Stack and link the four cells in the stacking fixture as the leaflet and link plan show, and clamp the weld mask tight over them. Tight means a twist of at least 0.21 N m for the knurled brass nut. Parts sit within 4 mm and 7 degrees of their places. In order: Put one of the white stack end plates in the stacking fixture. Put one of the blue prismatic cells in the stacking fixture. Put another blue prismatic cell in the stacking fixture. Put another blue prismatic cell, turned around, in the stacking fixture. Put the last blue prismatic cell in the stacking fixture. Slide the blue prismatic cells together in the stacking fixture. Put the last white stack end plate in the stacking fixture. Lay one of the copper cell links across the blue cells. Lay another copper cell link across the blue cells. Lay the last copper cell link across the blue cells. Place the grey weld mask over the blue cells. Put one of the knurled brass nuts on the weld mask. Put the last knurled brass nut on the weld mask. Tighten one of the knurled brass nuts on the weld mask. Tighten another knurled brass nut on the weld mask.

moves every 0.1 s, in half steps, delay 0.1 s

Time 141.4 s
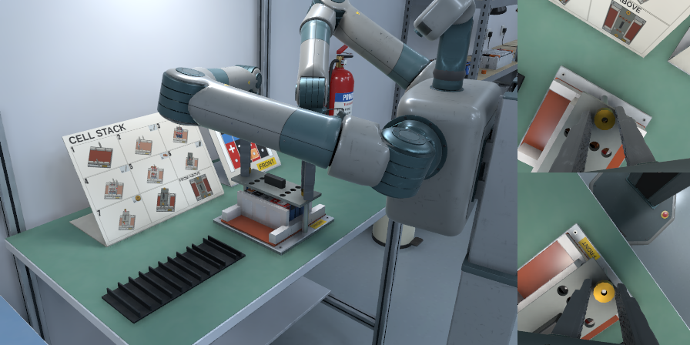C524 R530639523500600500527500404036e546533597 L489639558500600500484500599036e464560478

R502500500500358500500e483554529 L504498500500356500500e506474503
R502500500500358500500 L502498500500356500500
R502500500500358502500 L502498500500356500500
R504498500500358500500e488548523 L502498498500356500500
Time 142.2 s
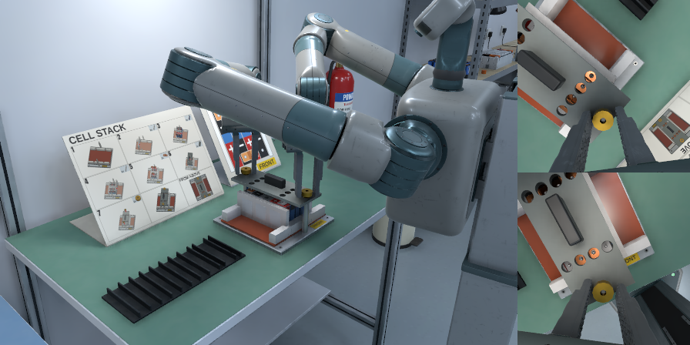C524 R530639523500600500590500544036e541550604 L489639558500600500406500466036e467550479

R502500500500358502500 L502498500500356500500
R502498500500358502500 L502498500500356500500e517464510
R504498500500356500500 L502496500500356500500
R502498500502356500500e492534503 L502496500500358500500
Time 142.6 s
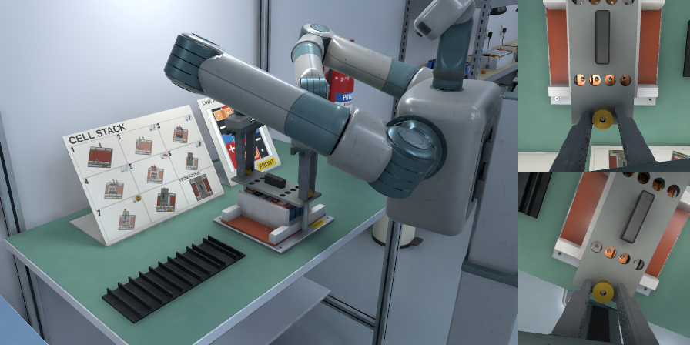C524 R530639523500600499525501597036e539557606 L489639558500600500466500406036e470544480

R502500500502356500500 L504498500500358500500
R502500498500358502500 L504498498500358500500
R502498498500358500464e495534508 L502498498498358500464e528458519
R502498500500418500500 L502498500498416500500
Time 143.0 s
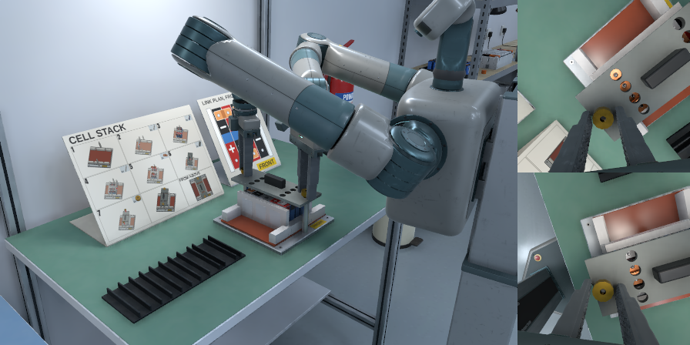C524 R530639523500600500441500581036e538563607 L489639558500600500550500413036e474536482

R502498500500510500500 L502498500500510500500
R502498500500594500500 L502498498500594500500
R502498500502632500500e508466501 L502498498500634500500
R502498500502644500500 L502498498500644500500
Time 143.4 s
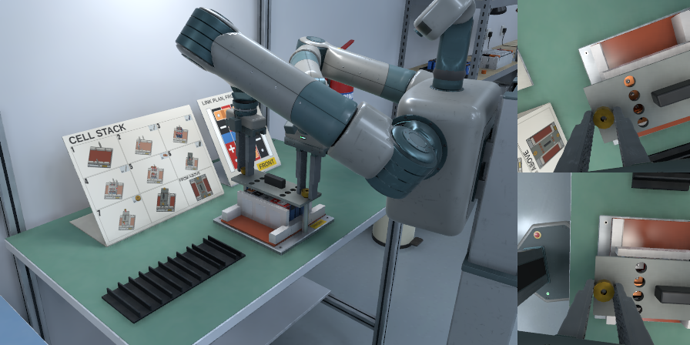C524 R530639523500600499447501585029e538561606 L489639558500600500544500410029e473539481

R502498500502646500500 L502498498500644500500
R502498502502646500500e510466497 L502498498500644500500e478544494
R502498502500646500500 L502498498500644500500
R502498502500646500500 L502498496500646500500
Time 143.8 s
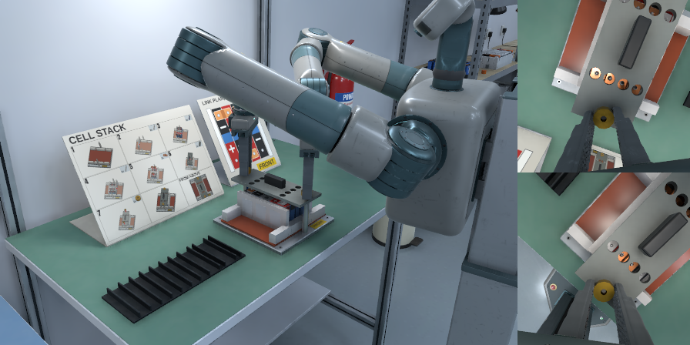C524 R530639523500600500531500595029e540555605 L489639559500600500459500409029e469546480

R502498502500646500500e511462493 L502498496500646500500
R502498502502644500500 L502498496500644500500
R502498502502644500500e511454489 L502498496500644500500e486534497
R502498502502646500500 L502498496500644500500
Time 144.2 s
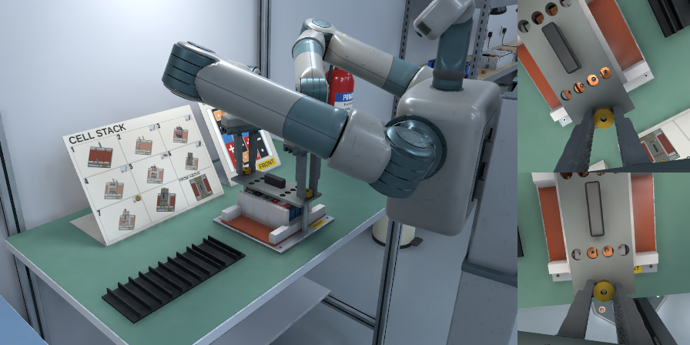C524 R530639523500600499596500528029e541548603 L489639559500600500401500483029e466553479

R502498502500646500500e515454487 L501498494500646500500
R504498502500646500500 L501498494498644502500
R504498502500646500500 L500498496498644502500
R504498502502646498500e516452477 L500498496498644502500e492528503
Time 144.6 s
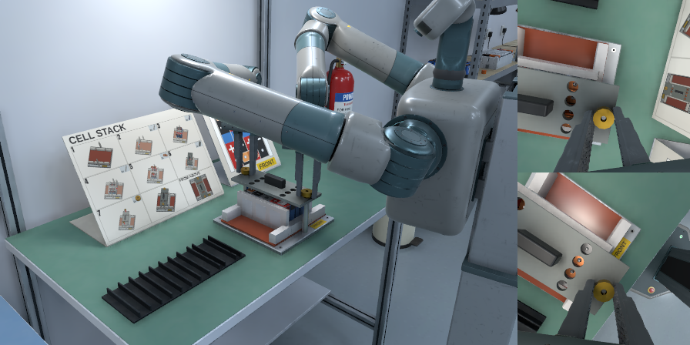C524 R530639523500600499588500453029e544540600 L489639559500600501418500557029e464558478

R504498502502646498500 L500498496500644500500
R504498502502644498500 L498498496500644500500
R504498502502642500500 L498498496500642502500e494524499
R504498502502640500500 L498498496500640502500
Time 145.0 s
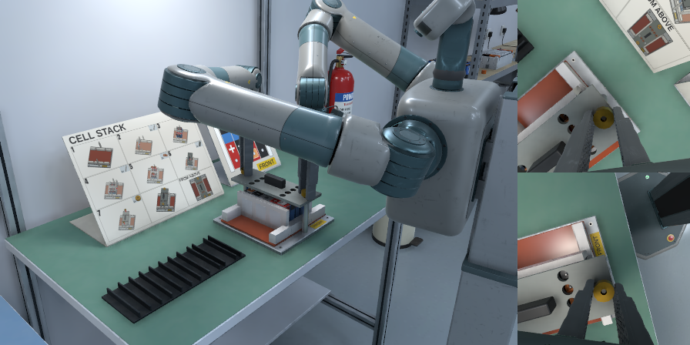C524 R530639523500600499521499402029e546531596 L489639558501600500490500600029e463563478

R504498502500638500500e522444462 L498498498500638502500
R504498502500638500500 L498498498500636502500
R504498500500638498500 L498498498500636502500
R504498500502638498500 L498498498500638502500e498520504
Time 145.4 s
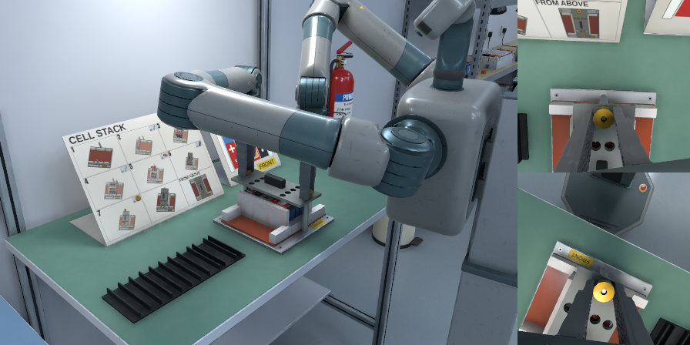C524 R530639523500600499434499425029e550521588 L489639558500600500575500567029e462566478

R504498500502638498500 L500498498500638502500
R504498500502624500500 L500498498500624502500
R502498500502582500500 L500498498500582502500
R502498502500540500500
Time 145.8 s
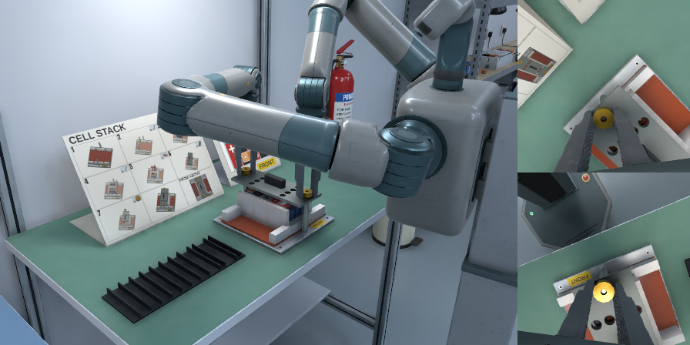C524 R530639523500600500401500489028e554513579 L489639558500600500600500499029e462569478

hold
L500498500500502500500
hold
hold
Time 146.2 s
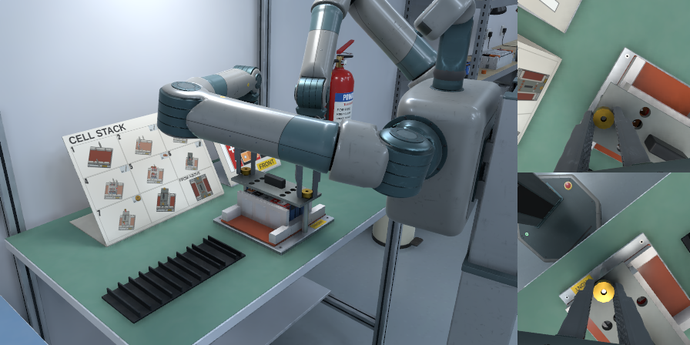C524 R530639523500600499400500495028e555512578 L489639558500600500600500494029e462570478

hold
R502498500502452500510 L500498498500452500510e502488500
R504498500502406500507 L500498498500406500507
R504498500500372500500 L502498500500372500500
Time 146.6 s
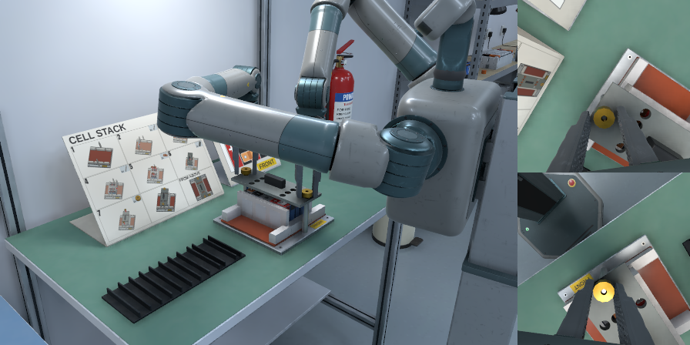C524 R530639523500600500407500462035e553515581 L489639558500600501596500528036e462568478

R502500502500364500500 L504498502500364500500
R502500500500362502500e475560556 L504498500498362500500e506484505
R502498500500362502500 L504498500500362500500
R504498498500362500500 L502498500500362500500
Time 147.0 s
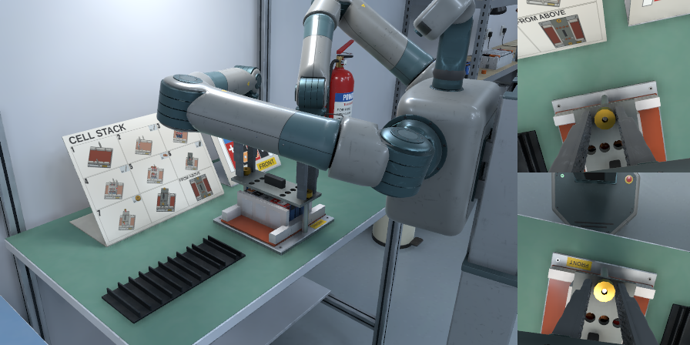C524 R530639523500600500457500410035e549525591 L489639558500600500553500585036e463565478

R502498500500364500500e480556540 L504498500500364500500e504480502
R502500500500364500500 L502498500500364500500
R502500500500364500500 L502498500500364500500
R504500500500362500500 L502498498500362500500e506478501
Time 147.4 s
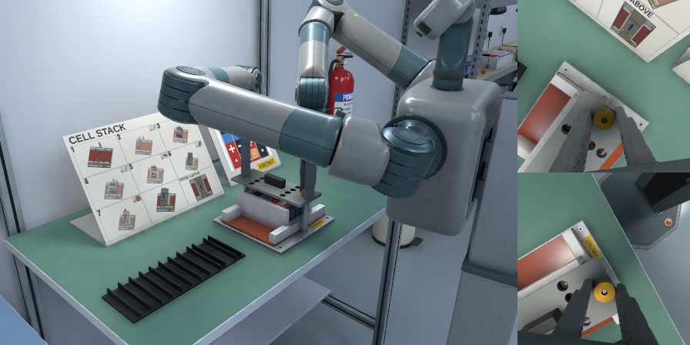C524 R530639523500600500538500408035e545535597 L489639558500600500473500596036e463561478

R502498500500362500500e487548529 L502498498502362500500
R502498500500362500500 L502496500502362500500
R502498498500364500500 L504498500500362500500
R502500498500362500500e488548521 L502498500500362500500
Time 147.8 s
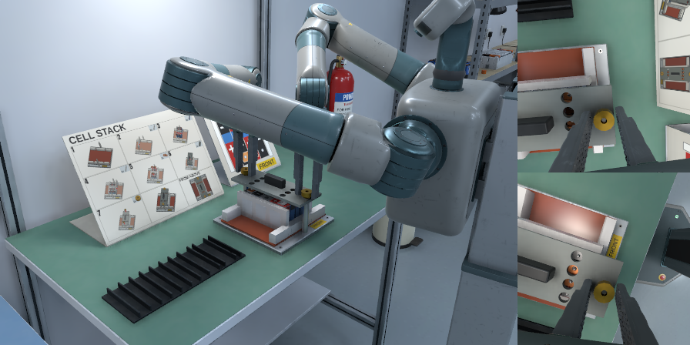C524 R530639523500600500594500467035e543543601 L489639558500600500410500543036e465556478

R502500500500360500500 L502498500500360500500e510474505
R502500500500358500500 L502498500500358500500
R504498500500356500500 L504496500500356500500
R504498500500358500500e493542515 L504498500500358500500e513468507
